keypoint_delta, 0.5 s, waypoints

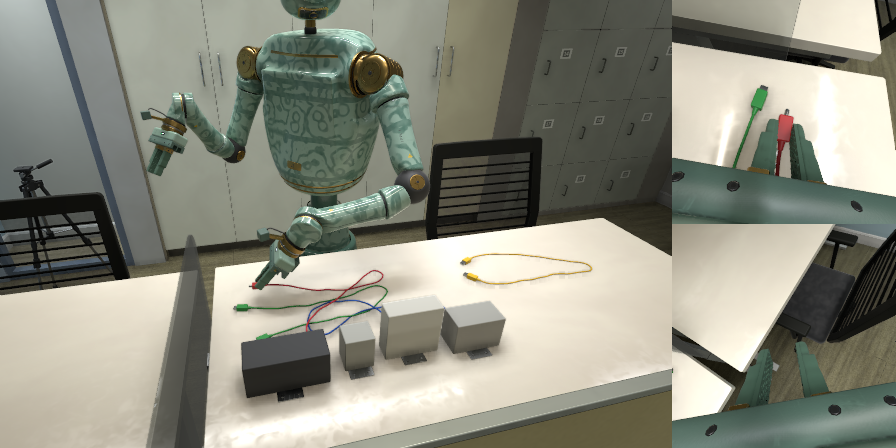R -534 412 1088, -38 77 -51, -80 0 60, 27. L -201 629 832, -63 77 -9, -14 0 99, 14. Base. Camera 685, 0 48 88, 100 0 0

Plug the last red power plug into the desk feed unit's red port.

R500500500 L666456520522499408537499445 B500500500
